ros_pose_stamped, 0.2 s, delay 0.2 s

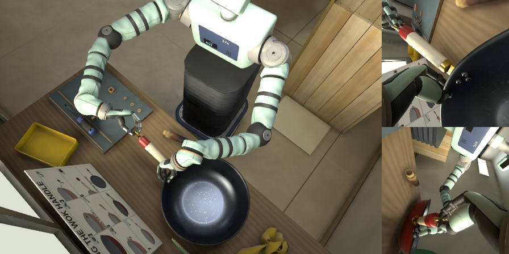R 636 -53 148, 33 84 -43, -84 47 27, 6, tips 11 29 104, 17 44 103, 4 51 106. L 702 139 82, 46 28 -84, -11 96 26, 0, tips 12 -34 103, 18 -43 105, 3 -43 103. Base. Camera 905 305 1070, -39 -20 -90, -55 83 6
right_pose: {position: {x: 0.6357, y: -0.0526, z: 0.1481}, orientation: {x: -0.366, y: 0.762, z: 0.364, w: 0.391}}
right_gripper: {position: 0.0064}
right_thumb: {thumb_x: 0.0111, thumb_y: 0.0286, thumb_z: 0.1036}
right_index: {index_x: 0.0169, index_y: 0.0436, index_z: 0.1033}
right_middle: {middle_x: 0.0044, middle_y: 0.0514, middle_z: 0.1059}
left_pose: {position: {x: 0.7019, y: 0.1386, z: 0.0823}, orientation: {x: -0.023, y: 0.959, z: 0.140, w: 0.245}}
left_gripper: {position: 0.0000}
left_thumb: {thumb_x: 0.0122, thumb_y: -0.0342, thumb_z: 0.1031}
left_index: {index_x: 0.0178, index_y: -0.0426, index_z: 0.1045}
left_middle: {middle_x: 0.0033, middle_y: -0.0435, middle_z: 0.1030}
base: {forward: 0.0000, left: 0.0000, turn_left: 0.000}

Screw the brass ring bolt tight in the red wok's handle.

right_pose: {position: {x: 0.6342, y: -0.0744, z: 0.1561}, orientation: {x: -0.549, y: 0.579, z: 0.256, w: 0.546}}
right_gripper: {position: 0.0125}
right_thumb: {thumb_x: 0.0121, thumb_y: 0.0270, thumb_z: 0.1031}
right_index: {index_x: 0.0169, index_y: 0.0499, index_z: 0.1041}
right_middle: {middle_x: 0.0039, middle_y: 0.0542, middle_z: 0.1057}
left_pose: {position: {x: 0.7013, y: 0.1385, z: 0.0831}, orientation: {x: -0.023, y: 0.959, z: 0.140, w: 0.246}}
left_gripper: {position: 0.0004}
left_thumb: {thumb_x: 0.0201, thumb_y: -0.0752, thumb_z: 0.0721}
left_index: {index_x: 0.0148, index_y: -0.0165, index_z: 0.0875}
left_middle: {middle_x: 0.0054, middle_y: -0.0234, middle_z: 0.0870}
